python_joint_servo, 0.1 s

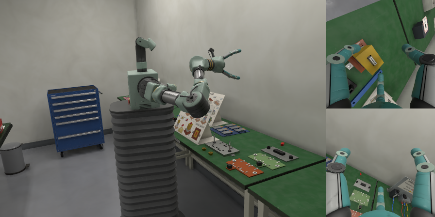R joints 72 66 -35 140 -154 78 -59, 505 -241 1387, 94 32 -7, 33 -94 3, 142, tips 0 -82 147, 71 41 147, -71 41 147. L joints 24 83 -45 71 73 -89 -50, 293 820 947, -17 63 -76, -19 73 65, 104, tips 0 62 147, 51 -30 147, -51 -30 148. Torso joints 456. Base. Camera -79 -1543 1504, 14 96 -24, 99 -15 -6
right.servo_j([1.262, 1.147, -0.603, 2.447, -2.696, 1.363, -1.034])
right.gripper.move(0.142)
right.move_thumb(0.000, -0.082, 0.147)
right.move_index(0.071, 0.041, 0.147)
right.move_middle(-0.071, 0.041, 0.147)
left.servo_j([0.427, 1.441, -0.780, 1.240, 1.282, -1.549, -0.870])
left.gripper.move(0.104)
left.move_thumb(0.000, 0.062, 0.147)
left.move_index(0.051, -0.030, 0.147)
left.move_middle(-0.051, -0.030, 0.148)
torso.move(0.456)
base.move(0.000, 0.000, 0.000)

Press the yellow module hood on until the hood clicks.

left.gripper.move(0.107)
left.move_index(0.053, -0.030, 0.147)
left.move_middle(-0.053, -0.031, 0.147)
